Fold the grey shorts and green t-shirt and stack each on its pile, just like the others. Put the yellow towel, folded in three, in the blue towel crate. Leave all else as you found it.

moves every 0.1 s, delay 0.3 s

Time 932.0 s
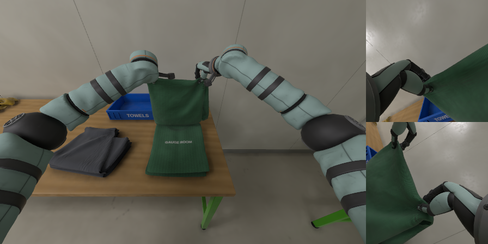C539 R518551387492585551448452571001t518531605i519546606m506542605e582549298 L467551387496585553523552418002t507470604i517457605m502453606e419548299 E500528

R500511482 L500512482
R500513481 L500513480
R500514480 L500513480
R500513480 L500514481e492508496
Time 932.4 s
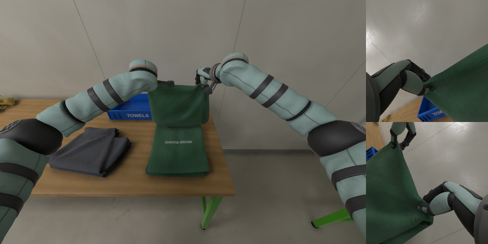C539 R518554383492585552448452571001t518531605i519546606m506542605e587552296 L467555382496585553523553418002t507470604i517457605m502453606e415552297 E500528

R500513480500500500500 L500514481500500499500e492508496
R500514480501500500500 L500514480501500499500e493510496
R500514481 L500514480
R500514481501500500500 L500514481501499500500
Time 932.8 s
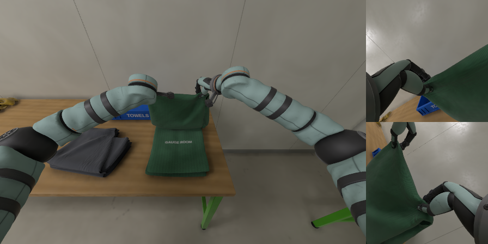C539 R518561375492585552448452571001t518531605i519546606m506542605e592557294 L467561374496585553523553418002t507470604i517457605m502453606e410556295 E500528

R500515481 L500515481
R500515481 L500514481
R500515481501500500500 L500514481501500501500
R500514481 L500515481
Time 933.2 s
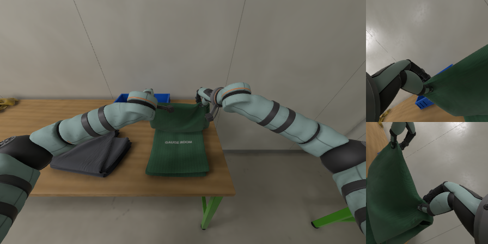C539 R518569366492584553449451570001t518531605i519546606m506543605e597562291 L467569365496584555524554419002t506470604i517457605m502453606e407561293 E500528

R499515482 L500516482501500500500e495510495
R499515482501500499500 L500516482
R500515482 L500515482501500500500
R500516482501499500500 L500516482
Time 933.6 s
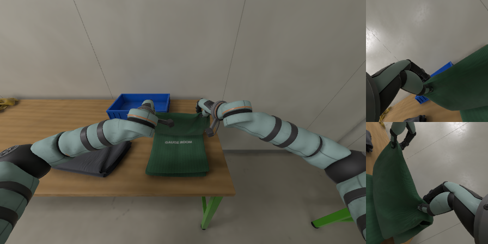C539 R518576358492584554449450570001t518531605i519546606m506543605e600568288 L467577357496583556524555420002t506470604i517457605m502453606e404567291 E500528

R500515483e505510493 L500514484
R500513485501500500500e504509495 L500513485501500500500
R500511487 L501512487
R500510489 L500510489e499506497
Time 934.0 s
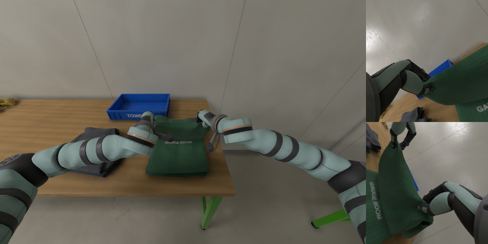C539 R518584350492583556448449569001t518531605i519546606m506543605e602574285 L467584349496582557523556421002t506470604i517457605m502453606e402573289 E500528

R500508490 L500508490
R500507491 L500506491
R500503495501500500500
L500500498
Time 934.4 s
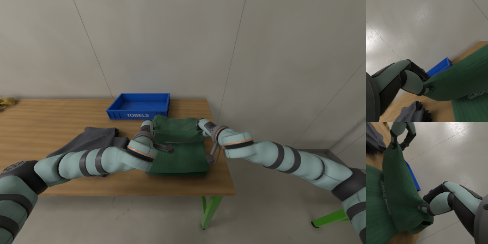C539 R518589345492582556448448568001t518531605i519546606m506543605e604578282 L468590344496581558523557421002t506470604i517457605m502453606e401577287 E500528

hold
hold
L500498499501500500500
hold
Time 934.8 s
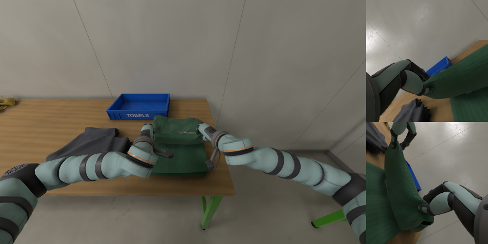C539 R518592343492582557448448568001t518531605i519546606m506543605e604580281 L468592342496581558523557421002t506470604i517457605m502453606e401579286 E500528

hold
hold
hold
hold
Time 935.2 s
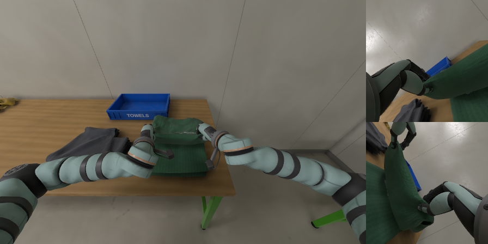C539 R518592343492582557448448568001t518531605i519546606m506543605e604580281 L468592342496581558523558422002t506470604i517457605m502453606e401579286 E500528

R500499499
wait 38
R499502496 L500501495
R499505493 L500505492
R500508490501500500500 L499508490501500500500
R500510487 L499511488
R499512486501500500500 L500512487501500500500
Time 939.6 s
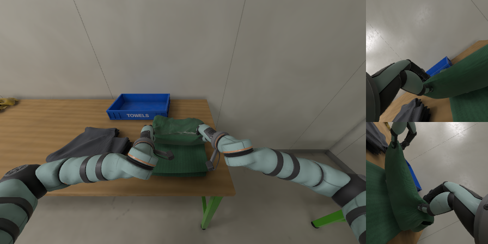C539 R518593342492582557448448568001t518531605i519546606m506543605e604581280 L468593341496581558523558422002t506470604i517457605m502453606e401579286 E500528

R500514486501500500500 L500513486e499508495
R500515487501500500500 L500514486501500500500e499508495
R500515487501500500500 L500515487e499510494
R500515487 L499515487501500501500e500510494
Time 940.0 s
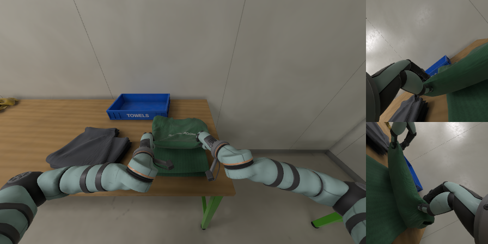C539 R518599337492581558449447567001t518531605i519546606m506543605e605585278 L468599336496580560523559422002t506470604i517457605m502453606e401584283 E500528

R500515487501500500500 L499515487e500510494
R500515488 L500515488e500509494
R500515488 L500515488e500509494
R499514489 L500514489e500508494
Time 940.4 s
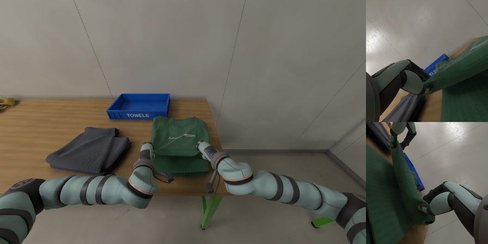C539 R518606332492580559449446567001t518531605i519547606m506543605e605591273 L467606331496579561523560423002t507470604i517457605m502453606e400588280 E500528

R499513490 L500513490e501507495
R500511492 L500511492e501505496
R500508494 L500508494e500504497
R500504496 L500503496e500501499
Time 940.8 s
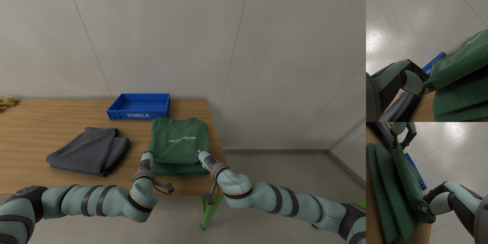C539 R518613327492580560449445566001t518531605i519547606m506543605e606596269 L467613326496579561523560423002t507470604i517457605m502453606e400593277 E500528

hold
R500498499
hold
hold
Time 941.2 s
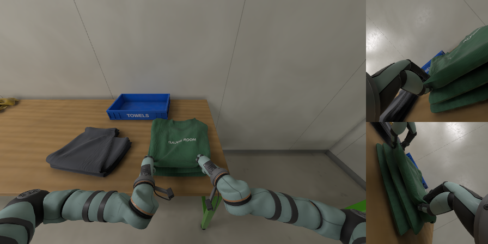C539 R518617325492580559449446566001t518531605i519547606m506542605e606599266 L467617324496579561523560423002t507470604i517457605m502453606e400595276 E500528

hold
R500500497 L500500497501500499500
R500501494501499499500 L500501495
R500501493 L500501494
R500501493 L500501493
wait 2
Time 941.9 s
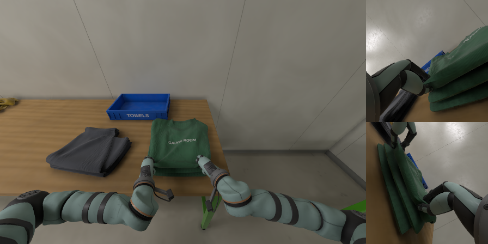C539 R518617325492580560448445566001t518531605i519547606m506542605e606599265 L467617324496579561523560424002t507470604i517457605m502453606e400595275 E500528

hold
hold
Rt498529486i497480490m498492496 Lt509471486i499518491m502511494
Rt497516493i498492496m498500498 Lt508484494i500506496m501503497
Rt495496499i499508499m498512500 Lt506503499i500490500m500491499
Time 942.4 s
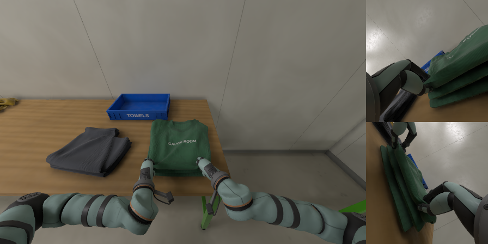C539 R518617323492579560448445565001t518531605i519547606m506542605e606600265 L467618322496579561523560424002t507470604i517457605m502453606e400596275 E500528

Rt495486500i499515500m499517501 Lt506514500i500483500m499486499
Rt495484500i500514499m499515501 Lt505516501i500483500m500487500
Rt497487500i500511499m499511500 Li500488500
Rt498492500i500503500m499505500 Li500496500m500497500
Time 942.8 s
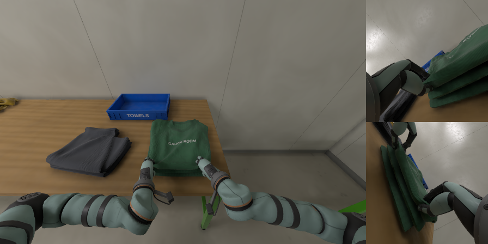C539 R518618323492580560448445565007t516530604i518551605m504549604e606600265 L467618322496579561523560424008t510470604i518451605m503448605e400596275 E500528

Rt500498500m500502500 Lt500505500
Rt500501500 Lt500504500m500501500
Ri500499500
hold
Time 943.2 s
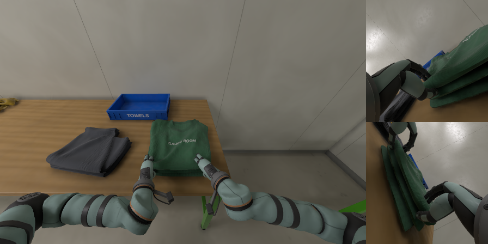C539 R518618323492580560448445565034t512516604i518563605m503562605e606600265 L467618322496579561523560424032t513482604i518437605m503438605e400596275 E500528

hold
hold
hold
hold
Lt499501501
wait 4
Lt499501500
hold
R500497498 L499498498t499500500
R502491492 L499492493
R503485487 L500485487t500499500
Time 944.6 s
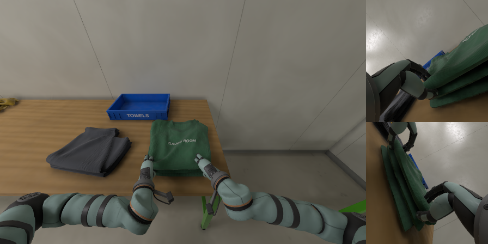C539 R518618323492580560448445565033t513517604i517562605m504562605e606600265 L467618322496579561523560424033t513484605i518438605m503438605e400596275 E500528

R504480486e506493501 L501480486e503514490
R507476490498501501500e506489504 L499476490499500501500e503510493
R511473500493504503500e506485508 L495473499495502502500
R515472509488507505500e506479512 L491472509491504503500
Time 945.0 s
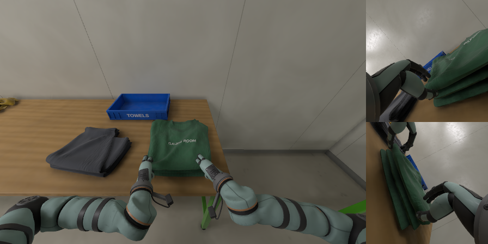C539 R519613319492580560448446565033t513517604i517562605m504562605e607599264 L467613318497579561523560423033t512484605i518438605m503438605e400598273 E500528

R517472515487507505500 L485472516489505503500
R519472519487507505500 L481472520489506503500
R520474521486507505500 L480474522489506503500
R520477522487507505500 L480477524489505503500
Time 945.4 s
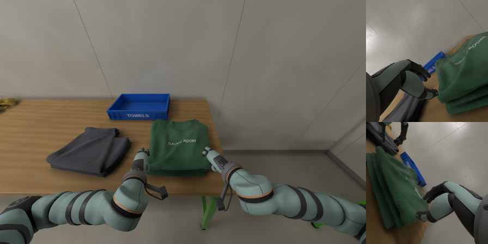C539 R524602321491586550455452575033t513517604i517562605m504562605e610592267 L464603320496585553518553417032t512483605i518438605m503438605e399597273 E500528

R519481524490508503500 L481480525490504501500
R517485525492508500500 L482484526491504500500
R516487527493507499500 L483486528492504500500
R515488530493507498500 L484487530493503499500
